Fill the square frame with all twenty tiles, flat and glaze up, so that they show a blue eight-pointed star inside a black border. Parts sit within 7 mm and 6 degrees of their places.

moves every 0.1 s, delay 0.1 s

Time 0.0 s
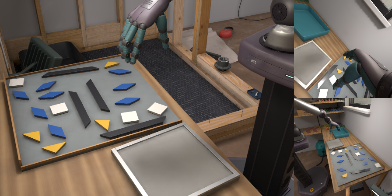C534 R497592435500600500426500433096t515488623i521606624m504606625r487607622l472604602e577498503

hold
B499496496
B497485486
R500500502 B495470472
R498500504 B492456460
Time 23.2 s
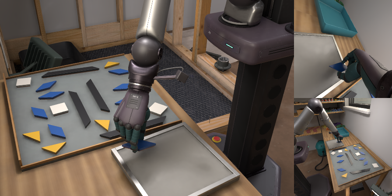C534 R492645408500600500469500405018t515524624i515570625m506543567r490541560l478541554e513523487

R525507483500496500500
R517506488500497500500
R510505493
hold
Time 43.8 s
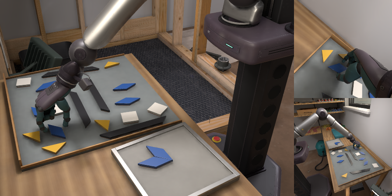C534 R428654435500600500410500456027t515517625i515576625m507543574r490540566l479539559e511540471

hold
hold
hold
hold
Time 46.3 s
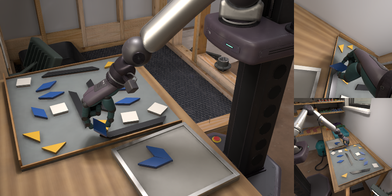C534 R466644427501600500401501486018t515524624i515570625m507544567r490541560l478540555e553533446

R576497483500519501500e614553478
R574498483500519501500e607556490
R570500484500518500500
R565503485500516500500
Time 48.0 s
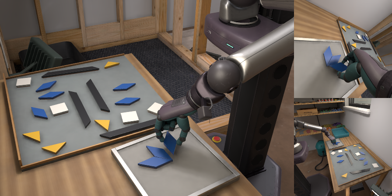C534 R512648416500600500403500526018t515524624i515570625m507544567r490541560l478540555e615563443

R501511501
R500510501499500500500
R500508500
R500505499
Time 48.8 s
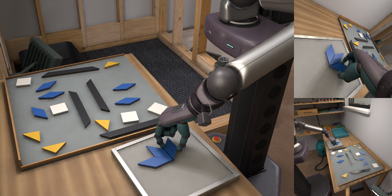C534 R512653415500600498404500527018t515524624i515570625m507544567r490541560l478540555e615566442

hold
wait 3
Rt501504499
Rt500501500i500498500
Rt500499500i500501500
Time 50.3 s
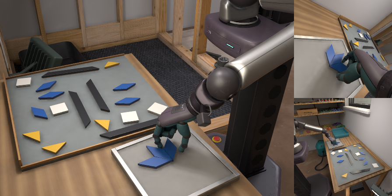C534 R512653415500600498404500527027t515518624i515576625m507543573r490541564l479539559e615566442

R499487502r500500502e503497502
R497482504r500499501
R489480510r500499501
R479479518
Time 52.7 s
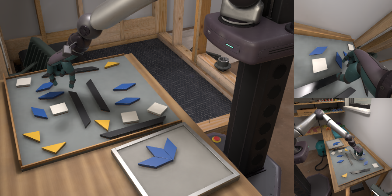C534 R421644484500600499404500528027t515518624i515576625m507543574r490540566l479539560e519544459

R456506537
R463507531
R473508524
R480507517
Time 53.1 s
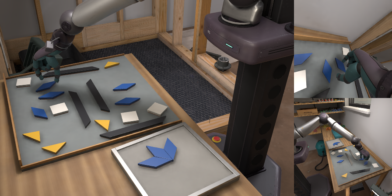C534 R409646493501600500404500528027t515518624i515576625m507543574r490540566l479539560e511549466

R488506511
R493504506
hold
hold
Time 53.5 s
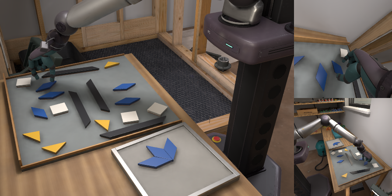C534 R405648497500600500404500528027t515518624i515576625m507543574r490540566l479539560e506552470

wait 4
R501499500
hold
hold
R501502500
R501506500
R501511500
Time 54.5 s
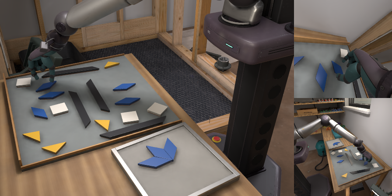C534 R405648496500600500404500528027t515518624i515576625m507543574r490540566l479539560e506553470

R501514501e497513498
R501515501e497513499
R501515501
R501511500
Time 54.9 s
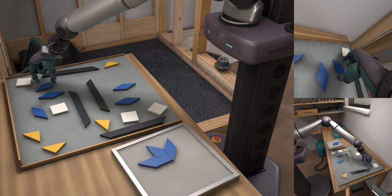C534 R405652496500600500404500528027t515518624i515576625m507543574r490540566l479539560e505555470

R501508501
hold
hold
hold
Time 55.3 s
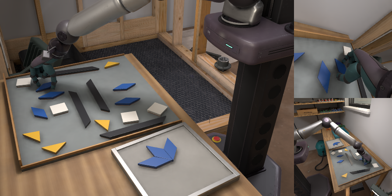C534 R405655496500600500404500528027t515518624i515576625m507543574r490540566l479539560e505557470

hold
Rt500506500i500494500
Rt500502500i500498500
Rt500506499i500495499m500500498r500500498l500500498
Rt500504500i500495500m500500501r500500501l501500500
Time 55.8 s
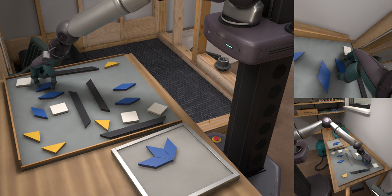C534 R405655496500600500404500528020t515522624i515572625m507543573r490540565l479539559e504557470

Ri500496500r500500501
Rt500499500i500502500l500500501
Rt500502499i500498499m500500499r500500499
Rt500504499i500496499m500500497r500500497l500500498
hold
R500495501m500500497r500500497l501500497
R501491501i501496500m500500497r500500497
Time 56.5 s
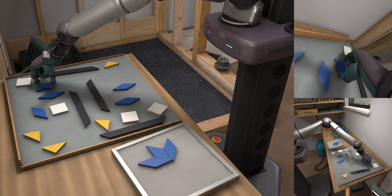C534 R405655496500600500404500528018t515524624i515570625m507543572r490540564l479539558e504557470

R501483500m500500497l500500498
R504478497m500500497r500501498l500501498
R510474490t500505499i500496499
R519473481
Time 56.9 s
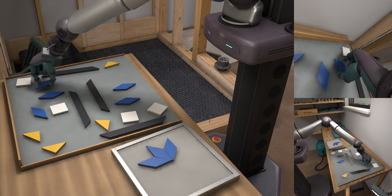C534 R405652496500600500404500528018t515524624i515570625m507543569r490540561l479540555e505555470

R531478469
R540484458
R548491451e545487460
R551495447e550493458
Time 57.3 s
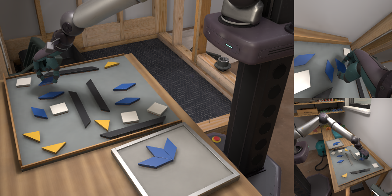C534 R413645488500600500404500528018t515524624i515570625m507543567r490541560l479540555e514548463

R554498445e554497458
R554499445e557501460
R554499445e558504463
R554499446e561508465
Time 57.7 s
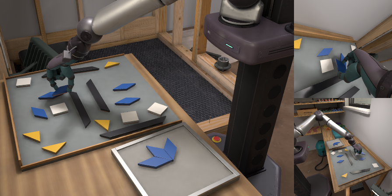C534 R429644471500600500404500528018t515524624i515570625m507543567r490541560l479540555e530546450

R554499446e563511468
R554500445500499500500e565514472
R554499445e565517476
R554499445e565519480
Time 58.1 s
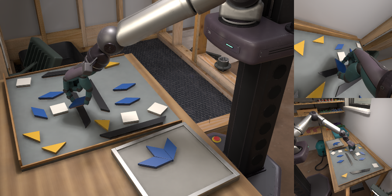C534 R446644454500600500404500528018t515524624i515570625m507543567r490541560l479540555e549548440

R554499445e565520484
R554499444e563522488
R554500444e560523492
R554499445e557522496
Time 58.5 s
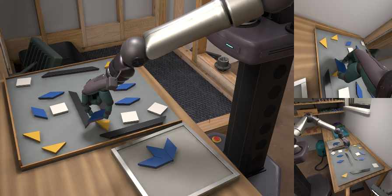C534 R462644436500600500404500527018t515524624i515570625m507543567r490541560l479540555e570554435

R554499445e554520500
R554499445e549520502
R553499445500499500500e545520504
R552500447e540520505
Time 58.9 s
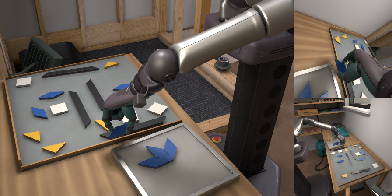C534 R479644419500600500404500527018t515524624i515570625m507543567r490541560l479540555e587561434

R550502450e533519505
R546503454e527517505
R540505460e520515504
R533507467e514513503
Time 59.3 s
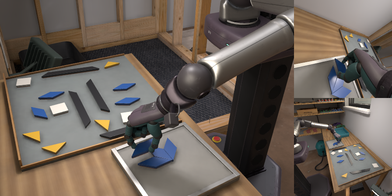C534 R495644403499600501404499527018t515524624i515570625m507543567r490541560l479540555e599567435

R525508475e510514502
R518507482
R512505489499500499500
R507504494
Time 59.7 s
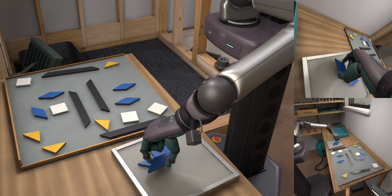C534 R504647393499600501404499527018t515524624i515570625m507543567r490541560l479540555e603571436

hold
hold
hold
hold
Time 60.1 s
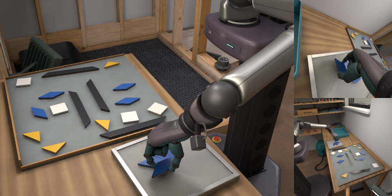C534 R506648391500600500404500526018t515524624i515570625m507543567r490541560l479540555e603571436

hold
hold
R500499502
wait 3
R501502501502499501500
R502505500503499502500
R502509500
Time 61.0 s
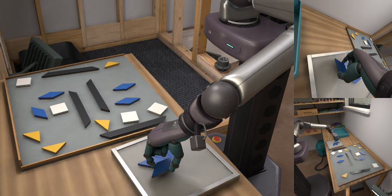C534 R506649392500600501403499526018t515524624i515570625m507543567r490541560l479540555e603572436

R501510500
R501509501
R500507502
R501505503
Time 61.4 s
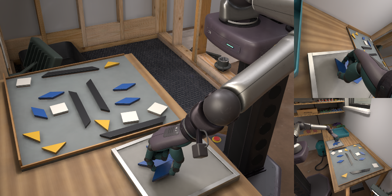C534 R506651391499600503403498526018t515524624i515570625m507543567r490541560l479540555e603574436

R501503504
hold
R501500503
hold
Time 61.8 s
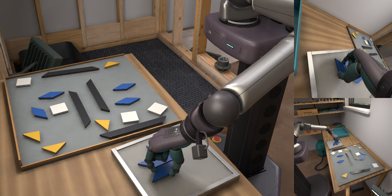C534 R506653392499600503403498526018t515524624i515570625m507543567r490541560l479540555e603575436

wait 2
Rt500502500i500497500
Rt499500500i500499500
Rt500498500i500502500
Rt500496500i500504500
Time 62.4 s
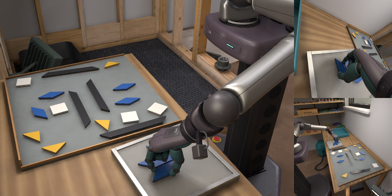C534 R506653392499600503403498526019t514523624i515570625m507543567r490541560l479540555e603575436

Ri500504500
Rt500497500i500503500m500500502r500500501l500500501
Rt500498500i500502500m500500504r500500502l500500502
Rm500500505r499500503
R500498501t500498500m499500504r499500503l500500502
